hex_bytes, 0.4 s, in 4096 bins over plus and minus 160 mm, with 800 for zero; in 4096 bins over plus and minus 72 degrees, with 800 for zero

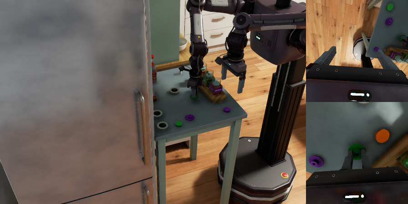R 199 1141 1566, 0 100 0, 48 0 88, 21. L 322 864 1260, 0 100 0, -42 0 91, 110. Base. Camera 2058, -2 60 80, 100 3 0

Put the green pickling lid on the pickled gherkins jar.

7AD9B7421807802772FF9800800800800800800000800800800
